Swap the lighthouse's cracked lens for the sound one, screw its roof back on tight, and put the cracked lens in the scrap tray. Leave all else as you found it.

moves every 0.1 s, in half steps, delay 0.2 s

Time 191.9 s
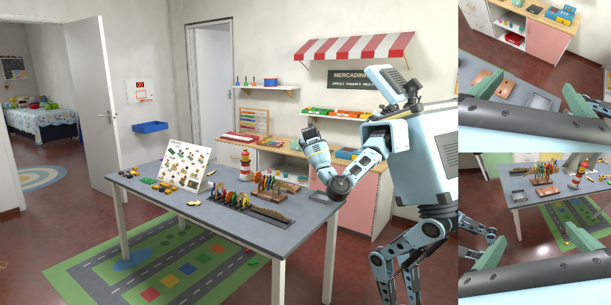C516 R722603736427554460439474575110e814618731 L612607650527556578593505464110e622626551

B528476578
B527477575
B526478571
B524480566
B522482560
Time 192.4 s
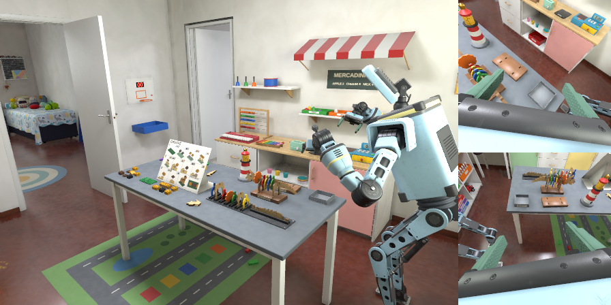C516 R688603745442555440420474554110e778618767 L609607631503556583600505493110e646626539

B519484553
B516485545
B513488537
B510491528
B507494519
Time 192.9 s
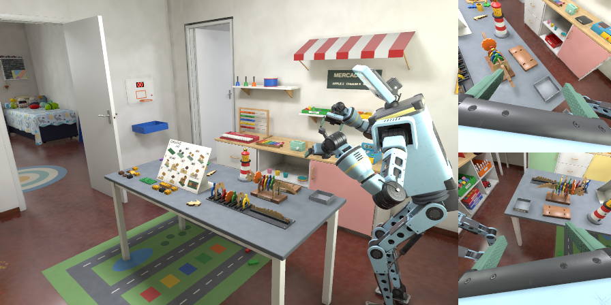C516 R663603746455555429411474536110e749618784 L609607617486556581599505514110e664626535

B503496511
B501498504
B502498502
B504496504
B505492507
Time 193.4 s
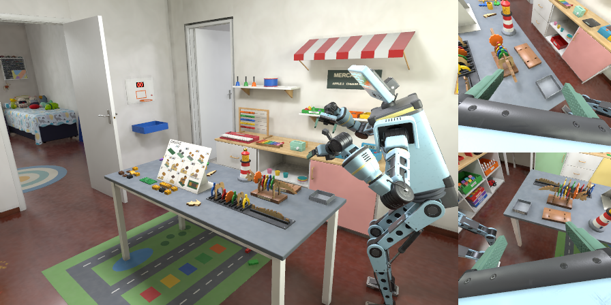C516 R657603745459555427409473531110e743618787 L610607614481556581598505519110e667626535

B507489509
B510487512
B512485514
B513482516
B514480518
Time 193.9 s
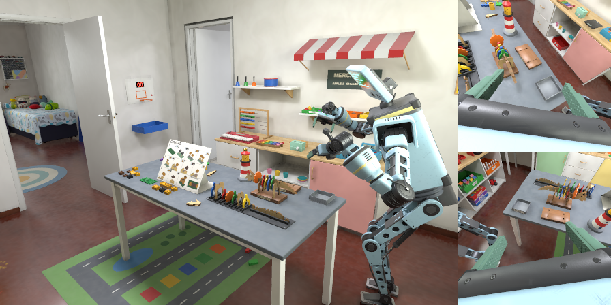C516 R653602748461555426408473528110e736618795 L610607616479556580597505522110e671626540

B516478520
B518476523
B520474525
B521473526
B522471527
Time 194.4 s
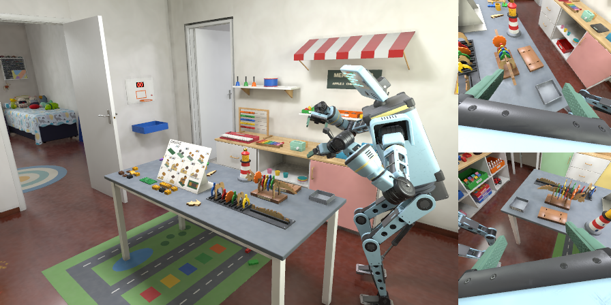C516 R643603756467555423406473521110e722618809 L611607621473556578595505530110e677626550

B523469529
B525467530
B526466532
B527465533
B528464534
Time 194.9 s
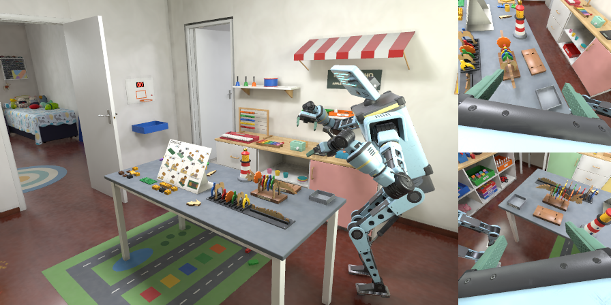C516 R628602766476555420404473511110e700618827 L610607627464556575592505540110e685626565

B528463534
B528462535
B529462536
B530462536
B530462536
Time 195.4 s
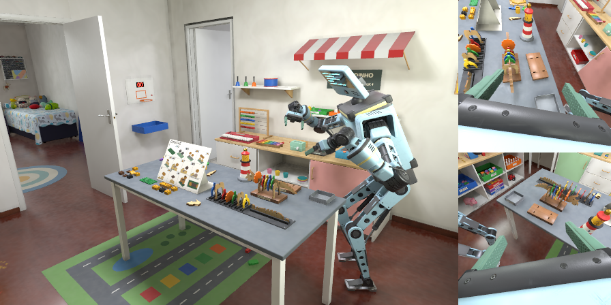C516 R609603775487555417404473498110e671618846 L609607636455556569585505552110e691626583

B530461536
B530461536
B529462536
B529462536
B528463535
